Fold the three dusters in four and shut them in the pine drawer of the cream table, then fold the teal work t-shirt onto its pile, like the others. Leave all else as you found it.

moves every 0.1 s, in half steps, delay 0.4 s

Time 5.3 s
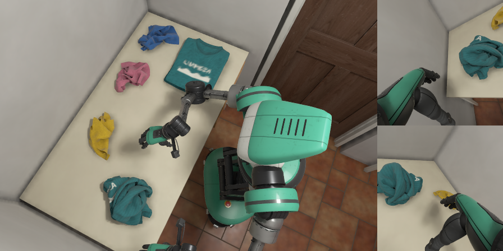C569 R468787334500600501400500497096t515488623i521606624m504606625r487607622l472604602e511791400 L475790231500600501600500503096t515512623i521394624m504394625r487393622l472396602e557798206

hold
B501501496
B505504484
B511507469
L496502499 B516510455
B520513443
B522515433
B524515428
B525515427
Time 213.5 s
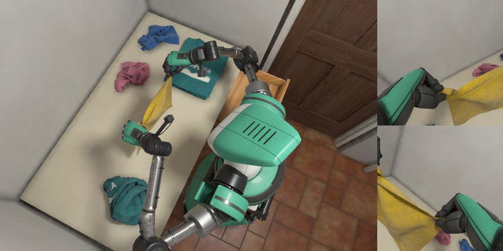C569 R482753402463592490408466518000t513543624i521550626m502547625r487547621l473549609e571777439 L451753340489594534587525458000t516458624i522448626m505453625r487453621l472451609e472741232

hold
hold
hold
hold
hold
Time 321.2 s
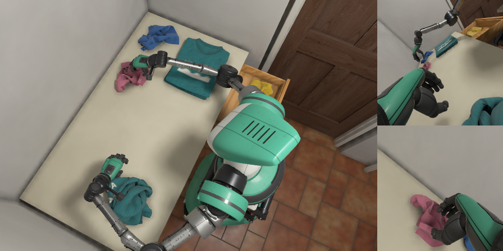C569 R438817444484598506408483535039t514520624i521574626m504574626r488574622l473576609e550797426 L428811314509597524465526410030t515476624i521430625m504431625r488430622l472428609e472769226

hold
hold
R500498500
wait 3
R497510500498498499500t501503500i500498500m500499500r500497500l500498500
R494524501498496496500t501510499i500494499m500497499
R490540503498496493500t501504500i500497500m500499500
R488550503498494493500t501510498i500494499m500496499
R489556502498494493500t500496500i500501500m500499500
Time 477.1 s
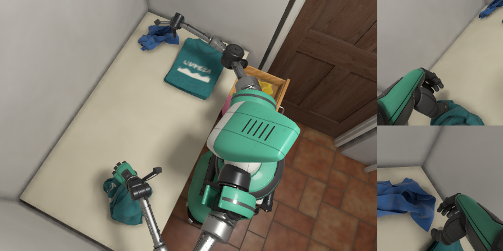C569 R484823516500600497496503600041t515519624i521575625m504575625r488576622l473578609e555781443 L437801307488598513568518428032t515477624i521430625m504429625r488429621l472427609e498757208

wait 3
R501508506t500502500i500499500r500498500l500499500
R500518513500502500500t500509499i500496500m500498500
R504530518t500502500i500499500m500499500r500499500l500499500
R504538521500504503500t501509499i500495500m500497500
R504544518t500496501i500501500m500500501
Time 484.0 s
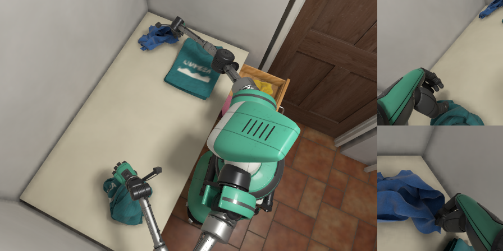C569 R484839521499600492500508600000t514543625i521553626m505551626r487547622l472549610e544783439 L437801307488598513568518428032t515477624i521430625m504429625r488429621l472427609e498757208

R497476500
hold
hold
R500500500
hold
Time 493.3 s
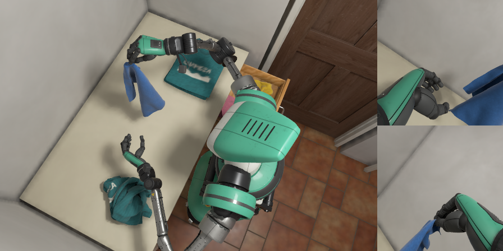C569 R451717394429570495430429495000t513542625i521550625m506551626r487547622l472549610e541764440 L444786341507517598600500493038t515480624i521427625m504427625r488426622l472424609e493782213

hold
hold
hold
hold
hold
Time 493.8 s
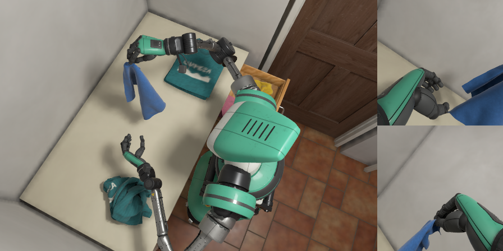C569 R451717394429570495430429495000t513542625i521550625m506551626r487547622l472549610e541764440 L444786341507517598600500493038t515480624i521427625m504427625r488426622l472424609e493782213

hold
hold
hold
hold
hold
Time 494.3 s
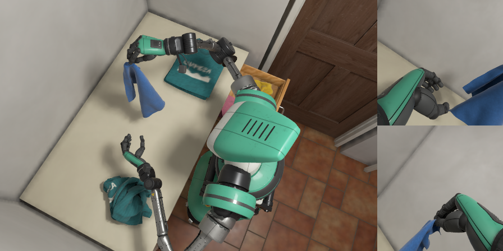C569 R451717394429570495430429495000t513542625i521550625m506551626r487547622l472549610e541764440 L444786341507517598600500493038t515480624i521427625m504427625r488426622l472424609e493782213

hold
hold
hold
hold
hold
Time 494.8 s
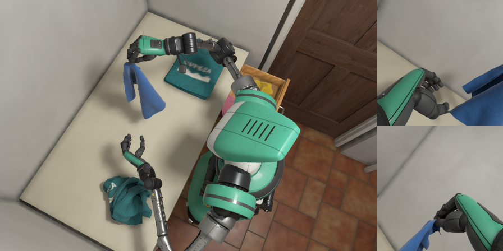C569 R451717394429570495430429495000t513542625i521550625m506551626r487547622l472549610e541764440 L444786341507517598600500493038t515480624i521427625m504427625r488426622l472424609e493782213

hold
hold
hold
hold
hold
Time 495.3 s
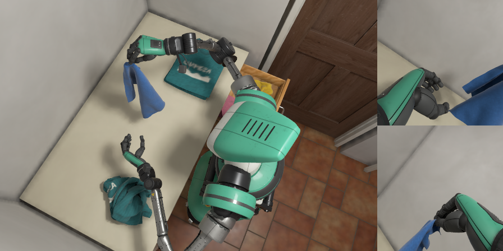C569 R451717394429570495430429495000t513542625i521550625m506551626r487547622l472549610e541764440 L444786341507517598600500493038t515480624i521427625m504427625r488426622l472424609e493782213

hold
hold
hold
hold
hold
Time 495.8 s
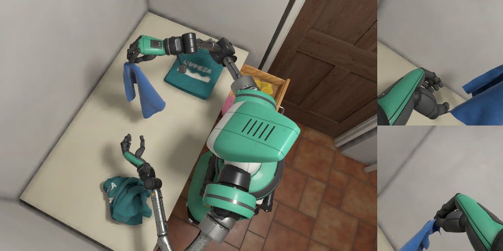C569 R451717394429570495430429495000t513542625i521550625m506551626r487547622l472549610e541764440 L444786341507517598600500493038t515480624i521427625m504427625r488426622l472424609e493782213

hold
hold
hold
hold
hold
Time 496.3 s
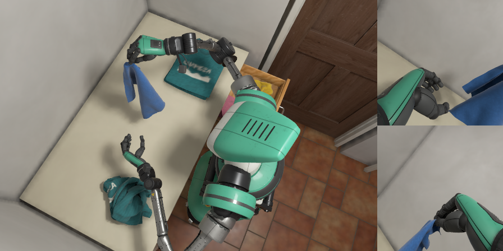C569 R451717394429570495430429495000t513542625i521550625m506551626r487547622l472549610e541764440 L444786341507517598600500493038t515480624i521427625m504427625r488426622l472424609e493782213

hold
hold
hold
hold
hold
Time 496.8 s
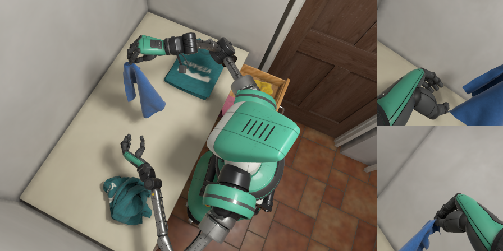C569 R451717394429570495430429495000t513542625i521550625m506551626r487547622l472549610e541764440 L444786341507517598600500493038t515480624i521427625m504427625r488426622l472424609e493782213

hold
hold
hold
hold
hold
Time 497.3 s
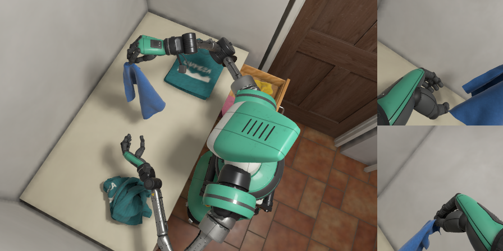C569 R451717394429570495430429495000t513542625i521550625m506551626r487547622l472549610e541764440 L444786341507517598600500493038t515480624i521427625m504427625r488426622l472424609e493782213

hold
hold
hold
hold
hold
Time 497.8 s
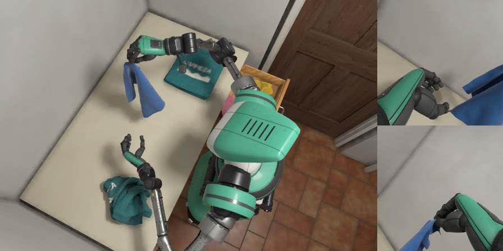C569 R451717394429570495430429495000t513542625i521550625m506551626r487547622l472549610e541764440 L444786341507517598600500493038t515480624i521427625m504427625r488426622l472424609e493782213

hold
hold
hold
hold
hold
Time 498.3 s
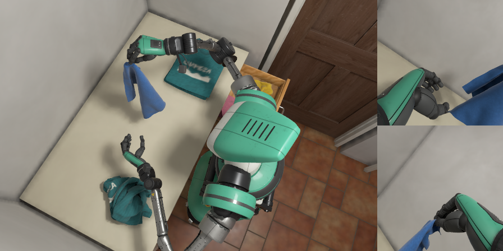C569 R451717394429570495430429495000t513542625i521550625m506551626r487547622l472549610e541764440 L444786341507517598600500493038t515480624i521427625m504427625r488426622l472424609e493782213

hold
hold
hold
hold
hold
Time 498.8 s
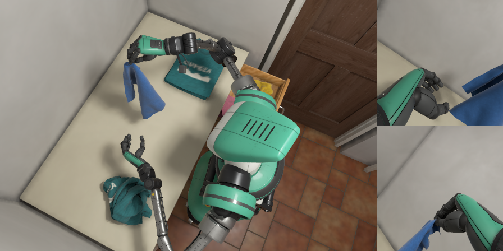C569 R451717394429570495430429495000t513542625i521550625m506551626r487547622l472549610e541764440 L444786341507517598600500493038t515480624i521427625m504427625r488426622l472424609e493782213

hold
hold
hold
L490496510500504500500t500498500r500501500l500501500
L478492523502508501500t500493499i500502500m500502500
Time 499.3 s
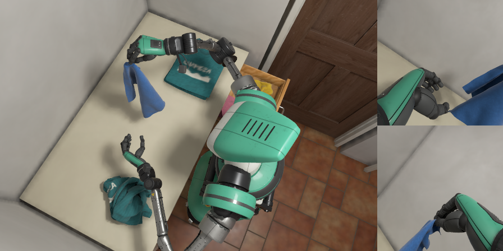C569 R451717394429570495430429495000t513542625i521550625m506551626r487547622l472549610e541764440 L444786341507517598600500493038t515480624i521427625m504427625r488426622l472424609e493782213

L467488540502514501500t500498500i500500501m500501500
L462486551501518498500t500501500i500501500
L463484557501520498500
L467488560503522500500
L472490561503522500500
L475492561502522501500i500499500
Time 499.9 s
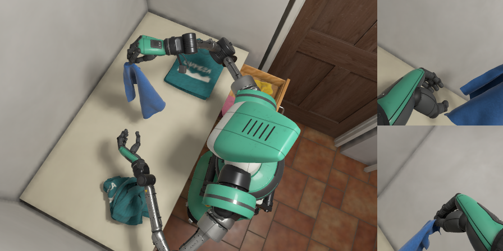C569 R451717394429570495430429495000t513542625i521550625m506551626r487547622l472549610e541764440 L439784347515516598599500485034t515476624i521427626m504428625r488427622l472425609e488781217

L478492563500524500500e457422580
L481494568498528499500e462424594
L491496568497530500500
L501498566497528500500
L515498564500518500500
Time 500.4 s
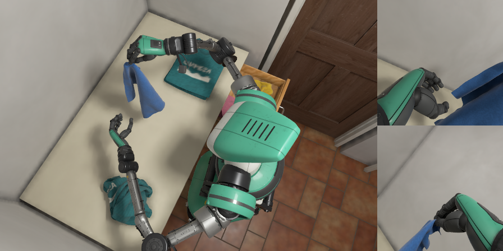C569 R451717394429570495430429495000t513542625i521550625m506551626r487547622l472549610e541764440 L432781363534513593594501465036t515478624i521428625m504428625r488427622l472425609e475769233

L527500558
L529502544
L524502531
L512500517
hold
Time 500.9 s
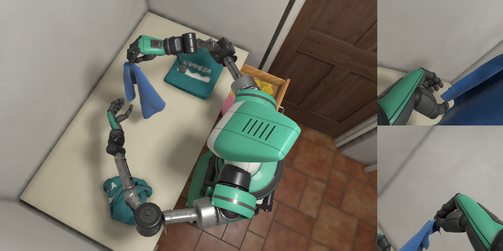C569 R450717394429570495430429495000t513542625i521550625m506551626r487547622l472549610e541764440 L432780379554514583584500445036t515478624i521427625m504428625r488427622l472425609e468756256

hold
hold
hold
hold
hold
hold
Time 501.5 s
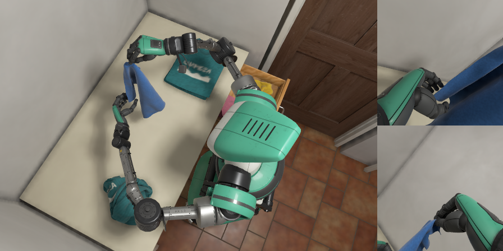C569 R451717394429570495430429495000t513542625i521550625m506551626r487547622l472549610e541764440 L436781386554514583584500445036t515478624i521427625m504428625r488427622l472425609e467758260

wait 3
Lt500496500i500504500m500505500r500505500l501505500
hold
Lt500496500i500504500m500505500r500505500l500505500
Lt500497500i500504500m500505500r500505500l500505500
Lt500497500i500504500m500505500r500505500l500505500
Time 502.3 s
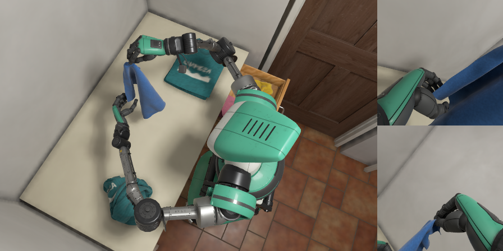C569 R451717394429570495430429495000t513542625i521550625m506551626r487547622l472549610e541764440 L436781386554514583584500445036t515478624i521428625m504428625r488427622l472425609e467758260

Lt500497500i500504500m500505500r500505500l500505500
Lt500497500i500504500m500505500r500505500l500505500
Lt500497500i500504500m500505500r500505500l500505500
Lt500496500i500504500m500505500r500505500l500506500
Lt500496500i500504500m500505500r500505500l500506500
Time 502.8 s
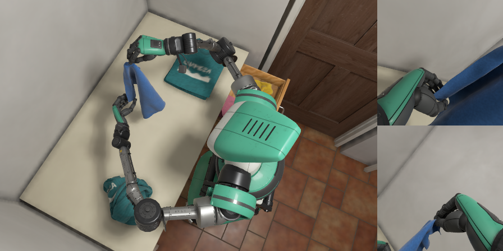C569 R451717394429570495430429495000t513542625i521550625m506551626r487547622l472549610e541764440 L436781386554514583584500445022t515472624i521435625m504437625r488436622l473434609e467758260

Lt499496500i500504500m500505500r500505500l500506500
Lt499496500i500504500m500505500r500505500l500505500
Lt500496500i500504500m500504500r500504500
Lt500496500i500505500
Lt500496500i500505500m500502500r500502500
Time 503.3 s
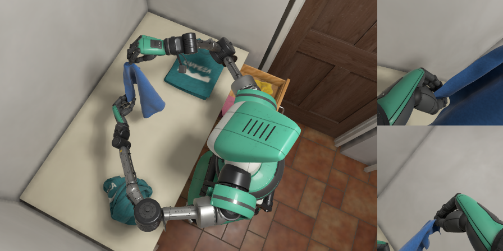C569 R451717394429570495430429495000t513542625i521550625m506551626r487547622l472549610e541764440 L436781386554514583584500445009t516467624i521441625m504445625r488444622l472443609e467758260

Lt500496500i500505500m500505500r500504500l500504500
Lt500495500i500505499
Lt500494500i500506498
Lt500494499i500503499
Lt501484494i499510496m501505497
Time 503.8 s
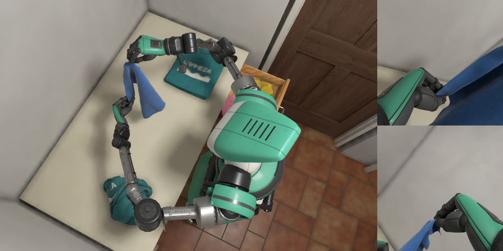C569 R451717394429570495430429495000t513542625i521550625m506551626r487547622l472549610e541764440 L436781386554514583584500445000t515462624i521447626m504449626r488449622l472447609e467758260

Lt503471486i498518493m501509495
Lt505461478i497523489m501512493
hold
Li500524489
hold
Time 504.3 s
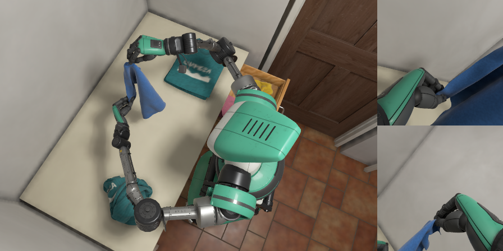C569 R451717394429570495430429495000t513542625i521550625m506551626r487547622l472549610e541764440 L436781386554514583584500445000t515461625i522448626m504452626r488453622l472451609e467758260

hold
hold
hold
Li497522489
hold
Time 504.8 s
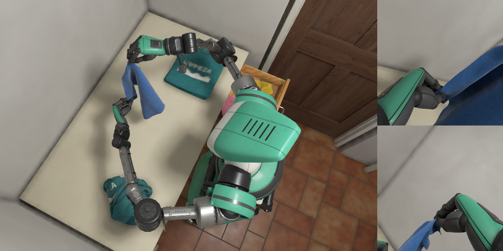C569 R451717394429570495430429495000t513542625i521550625m506551626r487547622l472549610e541764440 L436781386554514583584500446000t515458624i521449626m505453626r488453622l472451609e467758260

hold
hold
hold
hold
hold
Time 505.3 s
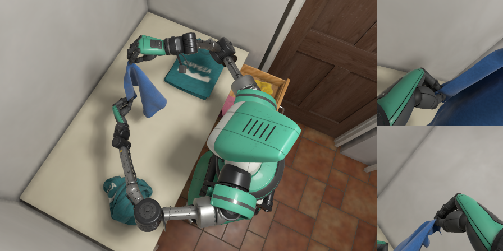C569 R451717394429570495430429495000t513542625i521550625m506551626r487547622l472549610e541764440 L436781386554514583584500445000t515458624i522449626m506452626r488453622l472451609e467758260

hold
hold
hold
hold
hold
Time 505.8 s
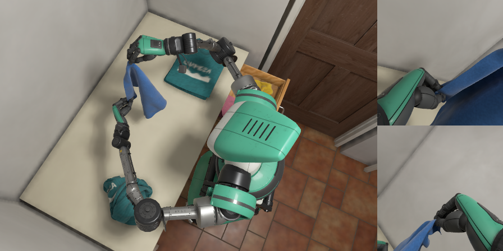C569 R451717394429570495430429495000t513542625i521550625m506551626r487547622l472549610e541764440 L436781386554514583584500445000t515457624i522449626m506452626r488453622l472451609e467758260

hold
hold
hold
hold
hold
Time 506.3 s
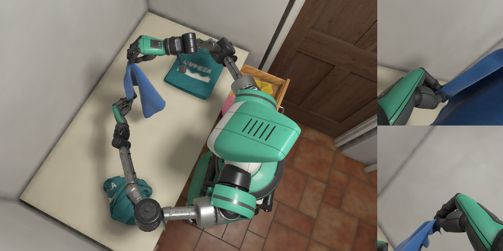C569 R451717394429570495430429495000t513542625i521550625m506551626r487547622l472549610e541764440 L436781386554514583584500445000t515457624i522449626m506452626r488453622l472451609e467758260

hold
hold
R502500501 L502498497500498500500
R504504505501496496500 L506498485500492500500
R507508508502492491500 L514498471499484502500
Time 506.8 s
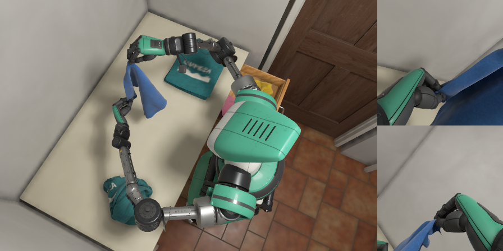C569 R451717394429570495430429495000t513542625i521550625m506551626r487547622l472549610e541764440 L436781386554514583584500445000t515457624i522449626m506452626r488453622l472451609e467758260

R509512512501486488500 L522496454497474500500
R512514514502482487500 L526494442497466500500
R511516518502482484500 L523494440497462500500
R510518520502482484500 L513494445496462502500
R507518520504480485500 L502492457494470505500
R507518520504480485500 L494490468487482508500
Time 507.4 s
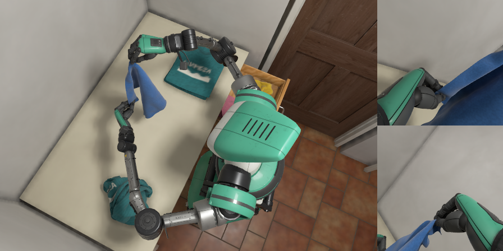C569 R451719395432573493427432492000t513542625i521550625m506551626r487547622l472549610e542764440 L438781382547515587588500453000t515458624i522450626m506452626r488453622l472451609e468764250

R504518521504482485500 L490488477477498510500
R502516521506482485500 L484484481469508514500
R500516520508480486500 L480480483466514515500
R500516520508480486500 L479478484466514515500
R497516520506482485500 L478476486466514515500
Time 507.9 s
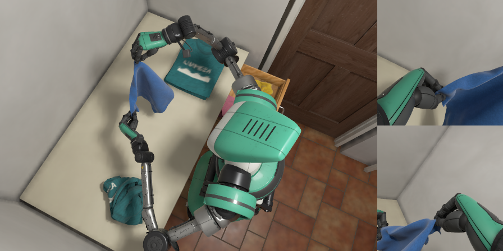C569 R455724400446583484421444475000t513543625i521550625m506552626r487547622l472549610e544765441 L440780368517523596598501482000t515458624i522450626m506452626r488453622l472451609e474780236

R496518519506482485500 L478476489464514515500
R495520516508480486500 L478476489464512515500
R494524518508480486500 L480476490464510515500e498454523
R492528517510482487500 L480476490464508515500e500458527
R490528517510482487500 L479476492464504515500
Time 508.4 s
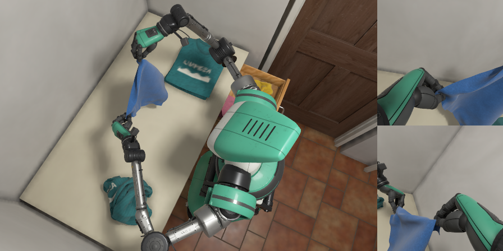C569 R455729406461590481420457458000t513543625i521550625m506552627r487547622l472549610e540764439 L435776363521551584596508471000t515457624i522450626m506452626r488453622l472451609e474758235

R489530514511480488500 L476476495464504515500
R488536516512480487500 L474476495462504517500
R485538514512482487500 L472476497464504518500
R483538510512482487500 L474474498465502516500t505465480
R481540508511480488500 L477474498465504516500
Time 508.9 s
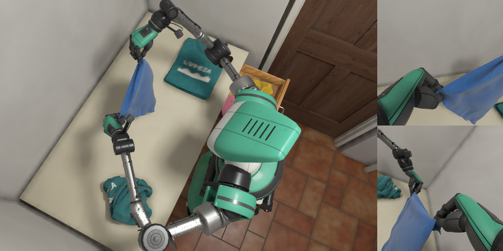C569 R454736410475595482424469443000t513543625i521550625m506552627r487547622l472549610e535761436 L430771360519575563592509462000t515457624i522449626m506452626r488453622l472451609e474746242

R482542507513478490500 L478472499466504519500
R480546507516476489500 L480472500466504519500e510464550
R480546507516478489500 L482472501466504519500e512466551
R482540507512482491500 L484476501472504517500e510474543
R488526506509486494500 L487482500482504511500
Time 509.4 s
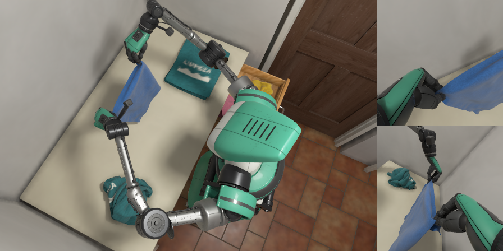C569 R450747414491599489434486426000t513544625i521550625m506553627r487547622l472549610e528759431 L422764358507595532589509455000t515457624i522449626m506452626r488453622l472451609e473737254

R495514504 L494490498490502507500
hold
hold
hold
R502500501 L498500499
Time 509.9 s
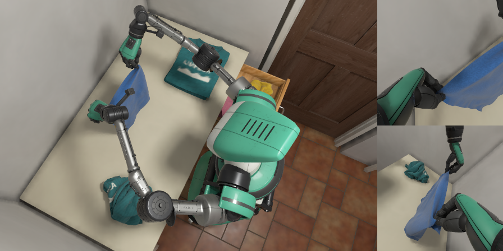C569 R446757416500600499447499415000t512545624i521550625m506554627r487547622l472549610e521757425 L417759357494600507586509449000t515457624i522449626m506452626r488453622l472451609e475730266

hold
hold
hold
hold
hold
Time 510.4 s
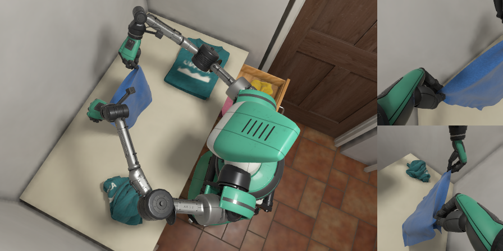C569 R445758416500600500449500414000t512545624i521550625m506554628r487547622l472549610e521757425 L417758357492600504585509449000t515457624i522449626m506452626r488453622l472451609e476730266

hold
hold
hold
hold
hold
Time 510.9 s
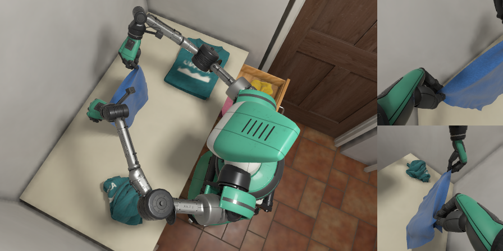C569 R445758416500600500449500414000t512545624i521550625m506554628r487547622l472549610e521757425 L417758357492600504585509449000t515457624i522449626m506452626r488453622l472451609e476730266

hold
hold
hold
hold
hold
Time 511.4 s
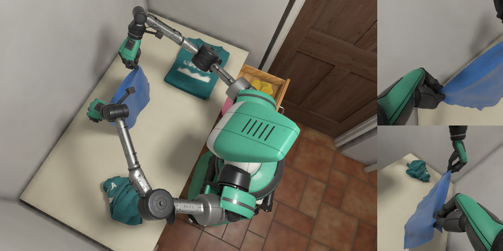C569 R445758416500600500449500414000t512545624i521550625m506554628r487547622l472549610e521757425 L417758357492600504585509449000t515457624i522449626m506452626r488453622l472451609e476730266

hold
hold
hold
hold
hold
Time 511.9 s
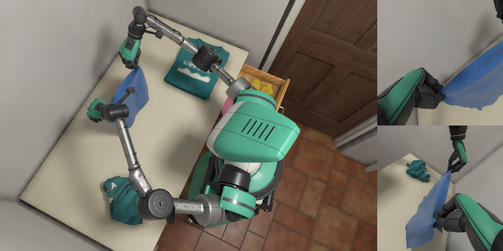C569 R445758416500600500449500414000t512545624i521550625m506554628r487547622l472549610e521757425 L417758357492600504585509449000t515457624i522449626m506452626r488453622l472451609e476730266

hold
hold
hold
hold
hold
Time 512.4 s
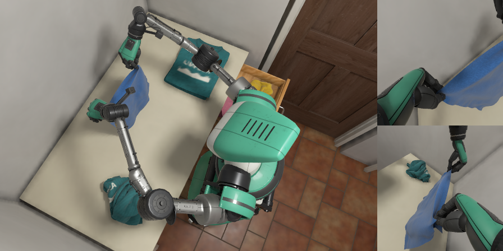C569 R445758416500600500449500414000t512545624i521550625m506554628r487547622l472549610e521757425 L417758357492600504585509449000t515457624i522449626m506452626r488453622l472451609e476730266

hold
hold
hold
hold
hold
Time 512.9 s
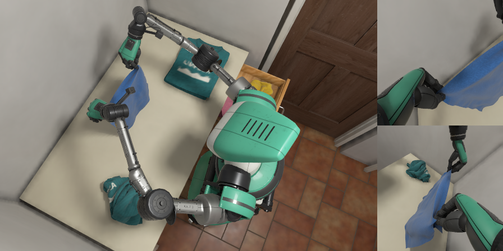C569 R445758416500600500449500414000t512545624i521550625m506554628r487547622l472549610e521757425 L417758357492600504585509449000t515457624i522449626m506452626r488453622l472451609e476730266

hold
hold
hold
hold
hold
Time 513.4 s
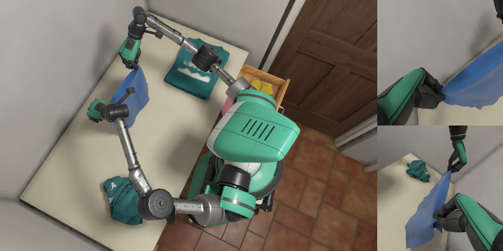C569 R445758416500600500449500414000t512545624i521550625m506554628r487547622l472549610e521757425 L417758357492600504585509449000t515457624i522449626m506452626r488453622l472451609e476730266

hold
hold
hold
hold
hold
hold
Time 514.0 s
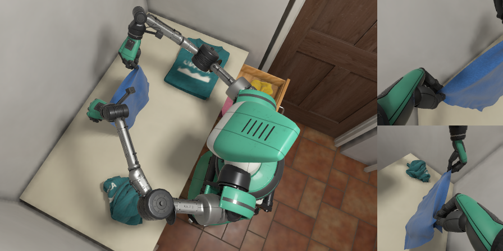C569 R445758416500600500449500414000t512545624i521550625m506554628r487547622l472549610e521757425 L417758357492600504585509449000t515457624i522449626m506452626r488453622l472451609e476730266

hold
hold
hold
hold
hold
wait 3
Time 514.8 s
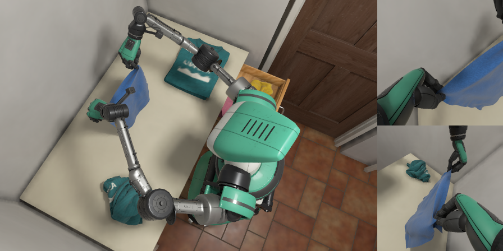C569 R445758416500600500449500414000t512545624i521550625m506554628r487547622l472549610e521757425 L417758357492600504585509449000t515457624i522449626m506452626r488453622l472451609e476730266

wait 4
R506516499e510510513 L502518497500500497500
R509534494 L507536498
R516554489 L515554496500500497500
R522562484 L525562494499500494500
R530558483 L531560488
R538548479 L539550482500500497500e501504468
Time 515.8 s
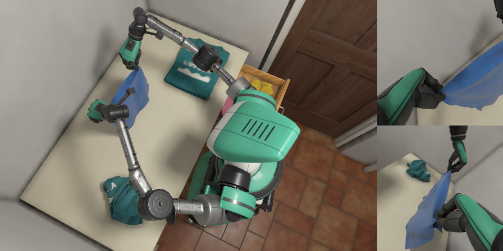C569 R445759416500600500449500414000t512545624i521550625m506554628r487547622l472549610e522758426 L417759357492600504585509449000t515457624i522449626m506452626r488453622l472451609e475730266

R552538474 L551538475
R562532471 L559530471
R567526467e564526531 L564526468
R568528466e570520530 L567526467
R567530467 L566530469
